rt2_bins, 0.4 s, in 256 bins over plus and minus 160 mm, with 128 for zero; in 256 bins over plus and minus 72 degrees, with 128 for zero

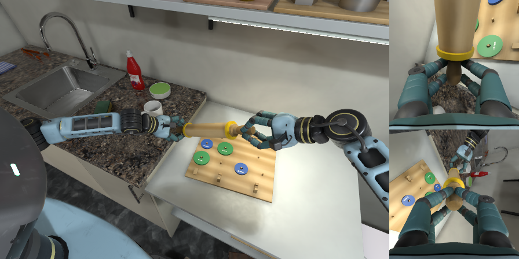R 483 -201 301, 25 80 -54, 37 44 82, 0, tips 19 -8 130, 19 8 130, -19 10 130, -19 -10 130. L 557 52 135, 60 -49 -63, -78 -19 -59, 17, tips 18 16 131, 19 -17 131, -19 -20 131, -19 18 131. Base. Camera 92 -195 705, 63 26 -74, 35 -94 -3

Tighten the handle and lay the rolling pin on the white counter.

0 128 129 128 135 174 99 255 128 128 128 128 128 128 128 128 128 128 128 128 128 128 128 128 128 128 251 128 128 128 128 128 128 128 128 128 128 128 128 128 128 128
